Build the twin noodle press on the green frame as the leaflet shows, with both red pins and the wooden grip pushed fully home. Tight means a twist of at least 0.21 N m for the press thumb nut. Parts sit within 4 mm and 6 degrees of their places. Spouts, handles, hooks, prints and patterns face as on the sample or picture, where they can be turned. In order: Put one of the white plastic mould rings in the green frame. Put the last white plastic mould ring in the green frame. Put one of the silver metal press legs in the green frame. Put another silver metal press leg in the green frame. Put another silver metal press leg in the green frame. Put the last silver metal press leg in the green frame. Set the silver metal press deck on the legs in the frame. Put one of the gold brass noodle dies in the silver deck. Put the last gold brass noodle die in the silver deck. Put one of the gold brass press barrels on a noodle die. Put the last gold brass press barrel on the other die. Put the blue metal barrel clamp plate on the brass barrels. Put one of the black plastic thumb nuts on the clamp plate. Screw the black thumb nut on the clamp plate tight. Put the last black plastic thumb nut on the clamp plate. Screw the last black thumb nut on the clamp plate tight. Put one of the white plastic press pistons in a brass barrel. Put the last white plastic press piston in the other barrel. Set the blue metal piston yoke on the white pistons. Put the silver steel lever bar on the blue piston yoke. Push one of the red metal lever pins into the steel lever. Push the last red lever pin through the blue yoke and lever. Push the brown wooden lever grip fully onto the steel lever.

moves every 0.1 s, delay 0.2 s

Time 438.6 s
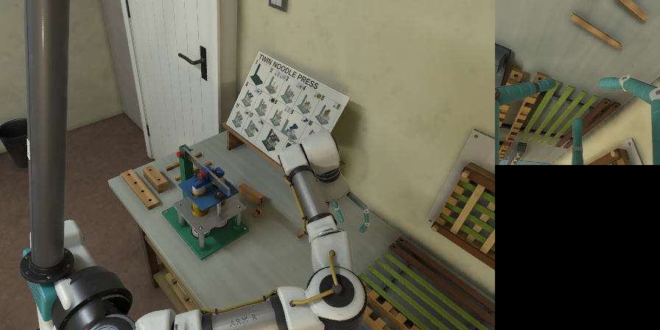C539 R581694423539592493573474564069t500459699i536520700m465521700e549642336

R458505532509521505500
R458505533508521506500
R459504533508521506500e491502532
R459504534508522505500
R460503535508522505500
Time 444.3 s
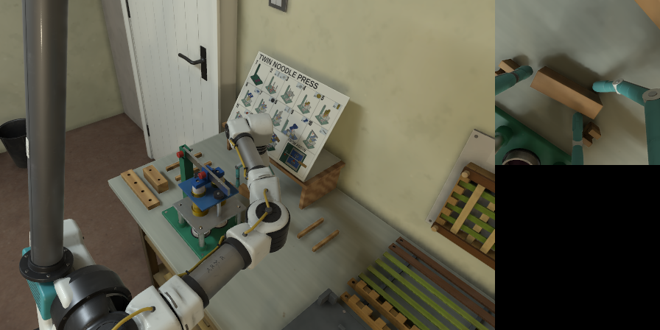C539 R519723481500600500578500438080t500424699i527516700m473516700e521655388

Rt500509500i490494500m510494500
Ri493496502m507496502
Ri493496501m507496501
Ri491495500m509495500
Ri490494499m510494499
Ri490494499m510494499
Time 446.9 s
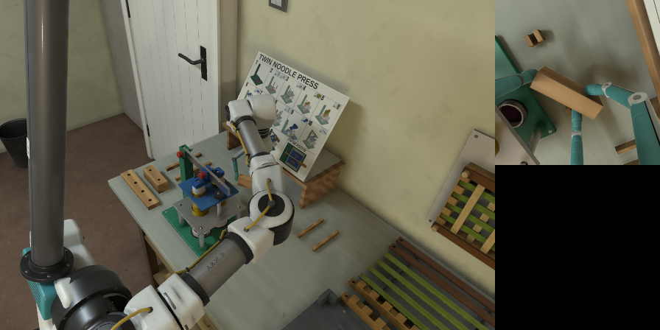C539 R519704477500600501597500476056t500433699i517508703m484508703e523645386

R502475482499477500500
R502476480499477500500e508489486
R503477478500477500500e510484482
R503477477500476500500e510481479
R503479476500476500500e510482480
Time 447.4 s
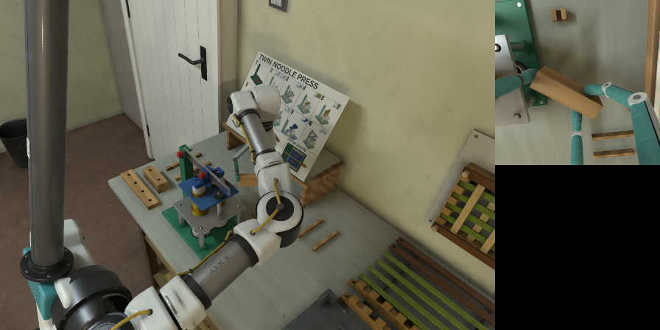C539 R521692470500600500599500513056t500433699i517508703m484508703e528639378

R504480476499477500500e509486480
R504481474499477500500e510487478
R504481473499477500500e509484476
R504482472500477500500e510485475
R505482471500477500500e509484474
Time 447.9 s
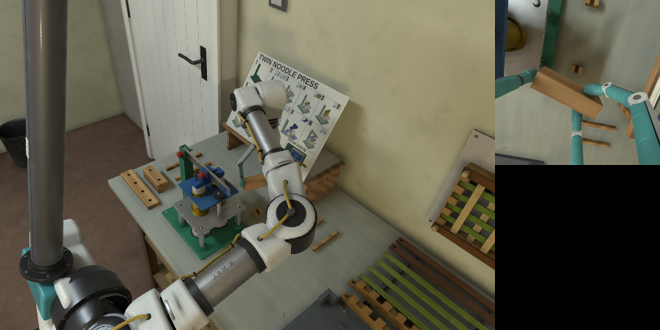C539 R524684459500600500589500546056t500433699i517508703m484508703e533632369

R505483470499476500500e508484472
R505483469499476500500e509489472
R505483469499476500500e509492472
R504483470499477500500e507491474
R504483471500477500500e505487473
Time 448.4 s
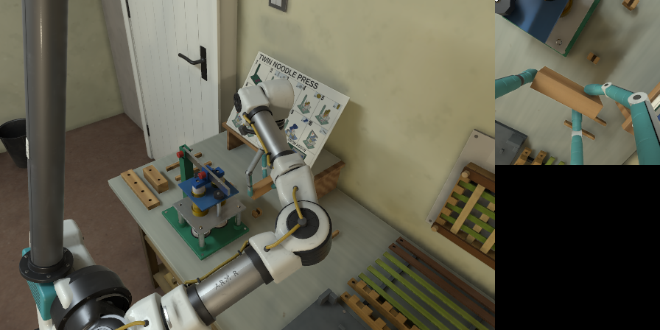C539 R527677447500600500568499573056t500433699i517508703m484508703e537625357

R502483471500477500500e505489473
R501484472499477500500e504488474
R499485473499477500500e501487476
R497485475499477500500e501489478
R494485476500476500500e503495479
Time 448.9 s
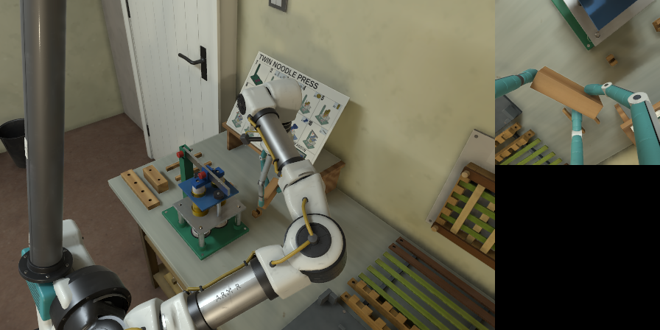C539 R529671435501600500540499592056t500433699i516508703m484508703e539620345

R491486478499476500500e501494482
R489487480499476500500e498489482
R485488483499477500500e498491484
R481487485500477500500e499494488
R476490488500477500500e501499493
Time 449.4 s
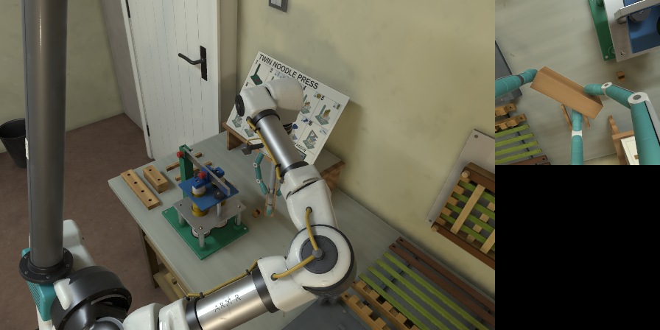C539 R527666426500600500509500600056t500433699i517508703m484508703e539616338

R473491491499477500500e500499496
R469492493499477500500
R468495495499476500500
R471498496500476500500
R473502496500477500500
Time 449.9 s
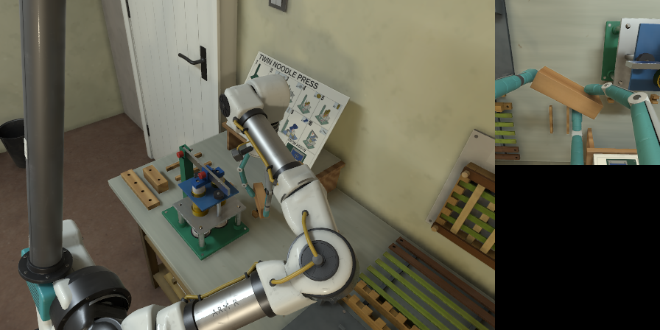C539 R517662420501600500473500596056t500433699i517508703m484508703e539613335

R476506497500477500500
R480510498499478500500
R487512499499481500500
R492512499500486500500
hold
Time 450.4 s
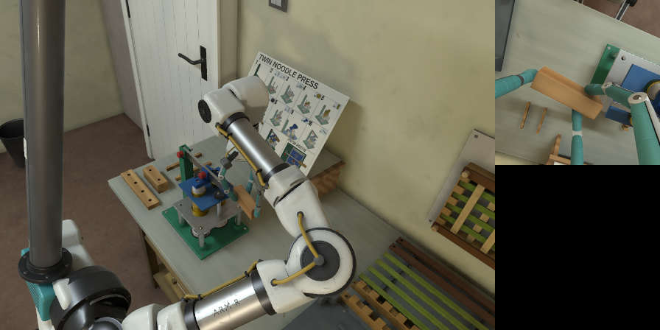C539 R507664419501600500443501582056t500433699i516508703m484508703e540616337

hold
R498500500500499500500
hold
hold
R496499505500500501500e499499502
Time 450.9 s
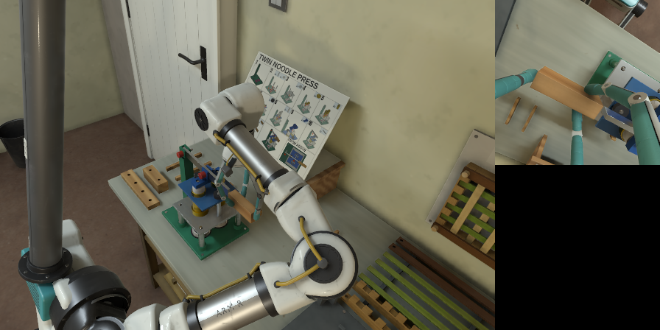C539 R506667418501600500435500576056t500433699i516508703m484508703e541618337

R494499508500500502500
R493498510501500502500
R493498509
R493498507
R493499506
R494499506
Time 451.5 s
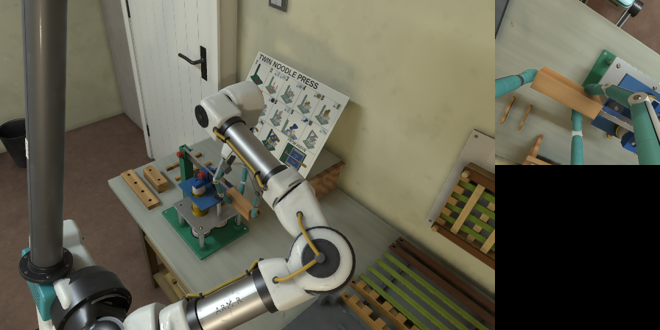C539 R504667421499600501435498576056t500433699i516508703m484508703e540617339

R494499505
R495499505t500501501
R495499504t500503501i488498497m512498497
Rt500506501
Rt500511500i488501497m511501497
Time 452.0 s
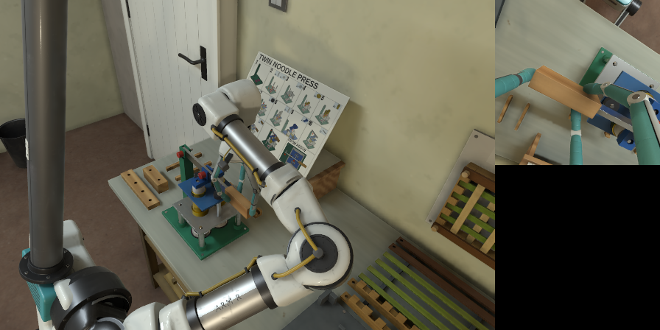C539 R503667423499600501435498576057t500429699i517505702m484505703e539617342

Rt500514500
Rt500515500
R495499504t500518500
R492499507t500520501i488500497m512499497
R490499511t500522501
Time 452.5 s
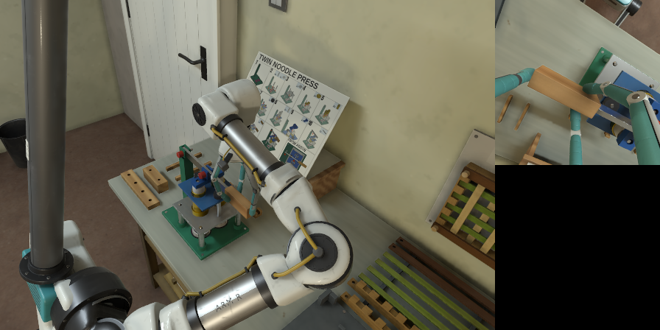C539 R503667423499600501435499576056t500430699i516506702m484506702e539617342

R488499514
R486499515m512500497
R485499516t500522502
R485499516
R485499517
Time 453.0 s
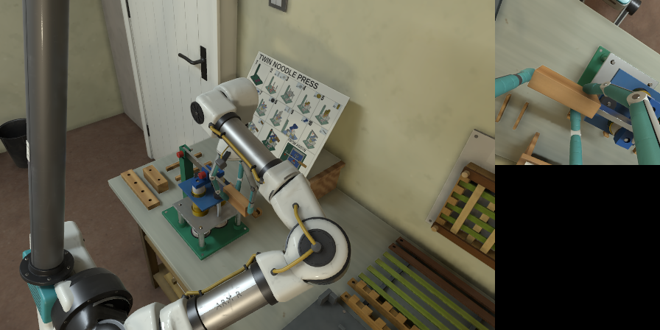C539 R501667425499600500435499576056t500431699i516506702m484506702e537616346

R484499517
R484499518
R484499518
R484499518e495498511
R485499517
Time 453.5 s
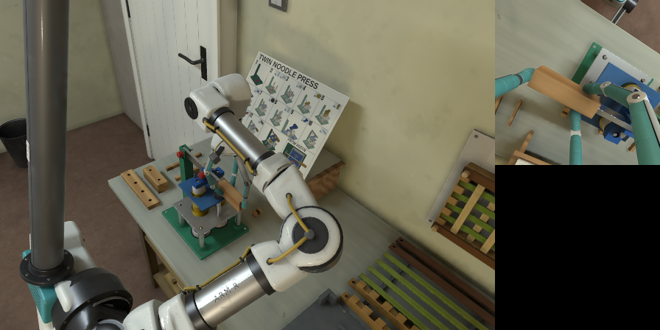C539 R498667429499600500435499576056t500430700i516506702m484505702e535616350

R485499517
R486499515
hold
Rt500512500
Rt500519501
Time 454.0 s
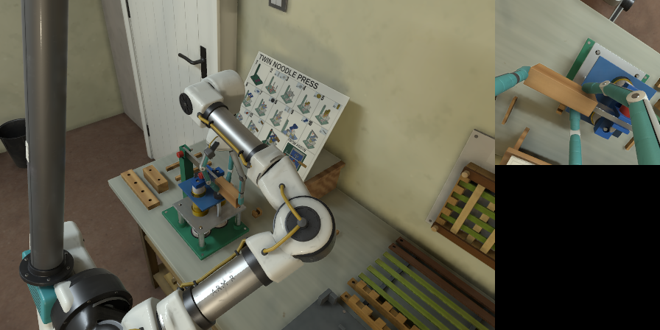C539 R495667433499600500435500576060t500424699i517504702m485504702e533615355

Rt500525502
Rt500527503
Rt500503503i512507500m488507500
Rt500502504i519511502m481511502
Rt500505505i524512504m476512504
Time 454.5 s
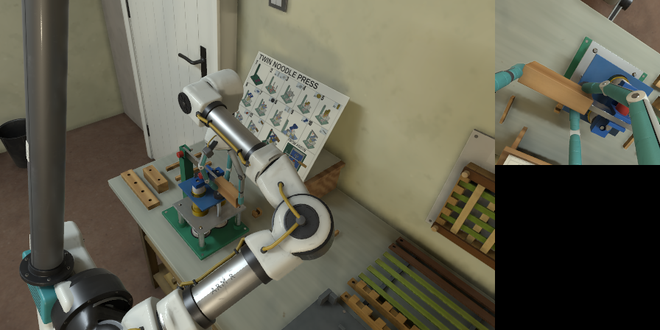C539 R494667434499600501435499576064t500418697i517504702m485504702e532615355

Rt500506505i524513502m476513502
Rt500505505i524513500m476513500
Rt500500502i524514498m476514498
Rt500490497i520512497m481511498
Rt500481492i515509498m486508499
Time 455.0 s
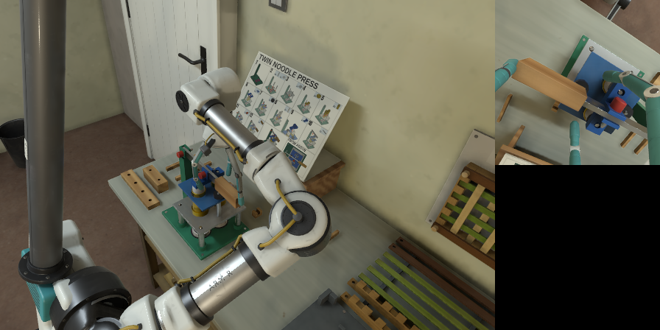C539 R492667436499600501435499576124t500405700i551523705m451523705e532614356

Rt500478489i511506499m490506499
Rt500497498i509508498m489509498
Rt500511505i510510497m488511497
Rt500515507i510510497m489510496
Rt500509504m493506497
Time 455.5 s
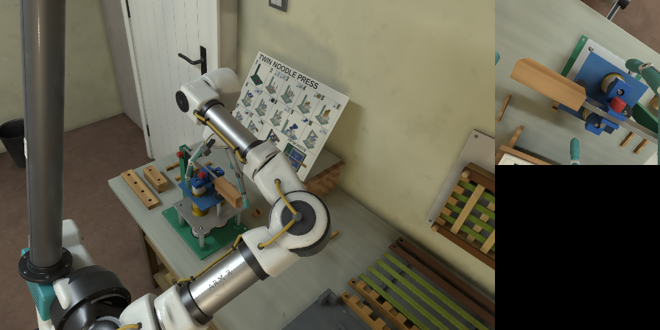C539 R492667436499600501435498576175t500384691i577539702m425538703e532615355

Rt500504502i502503499
Rt500502501m499502499
R498494500
R498485500
R497470498e492486499
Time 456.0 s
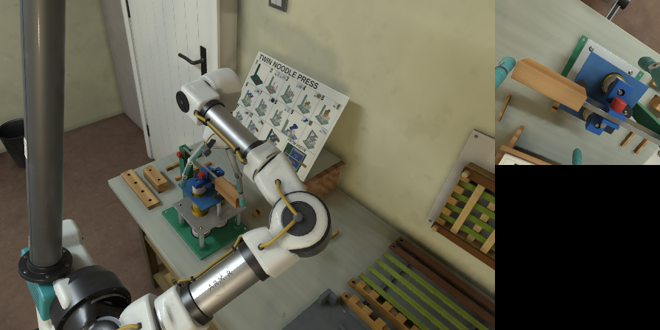C539 R492667436499600501435498576175t500400698i586549699m414549698e533615355

R495456495e484470492
R488450485500500500500e482464485
R479454472e487469478
R476465465e493479478
R479476468e497486479
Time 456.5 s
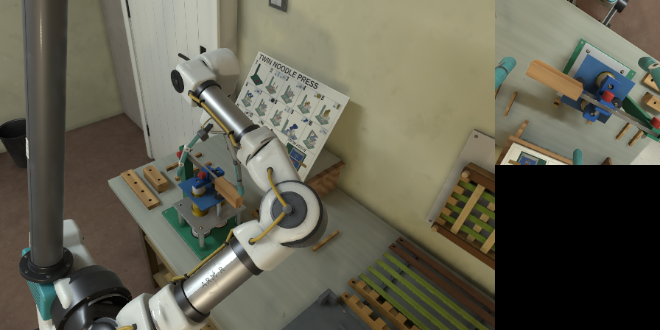C539 R489651431498600501435498576175t500400698i586549699m414550698e527604351

R485485478
R490492488
hold
hold
hold
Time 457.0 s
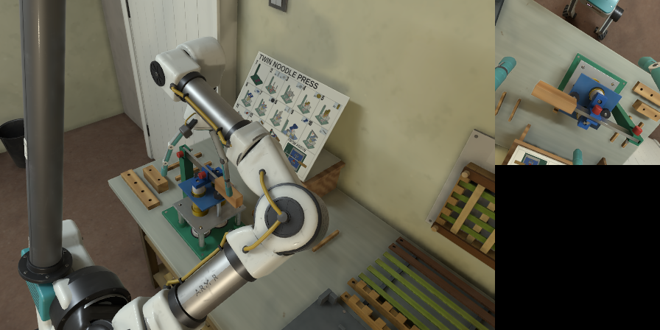C539 R484645422498600501435498576175t500400698i586549699m414550698e526599345

hold
hold
hold
hold
hold
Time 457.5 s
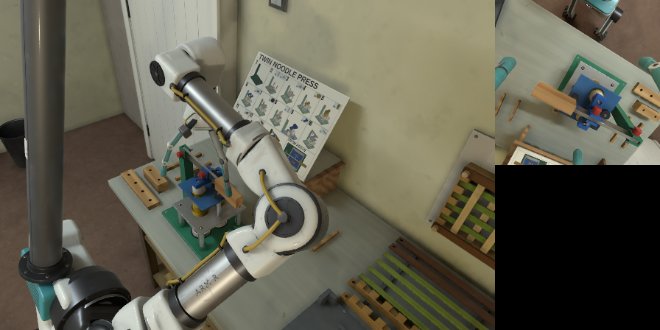C539 R484645422498600501435498576175t500400698i586549699m414550698e526599345

hold
hold
hold
hold
hold
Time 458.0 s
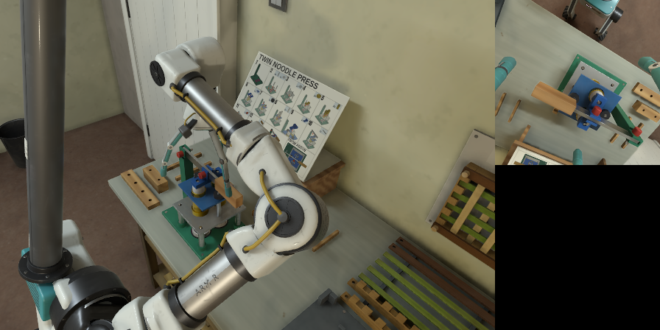C539 R484645422498600501435498576175t500400698i586549699m414550698e526599345

done
